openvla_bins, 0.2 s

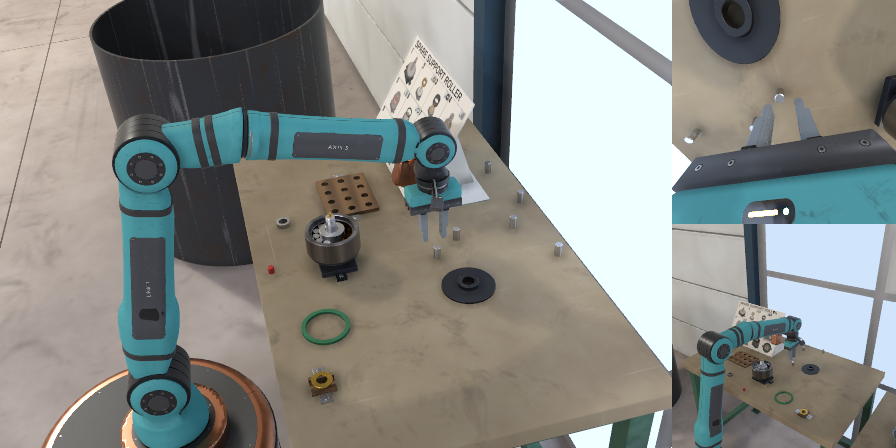R 210 19 1639, 9 81 58, -97 20 -13, 30. Base. Camera 1063, -10 -80 -59

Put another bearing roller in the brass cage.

129 128 129 128 128 128 70 128 128 128
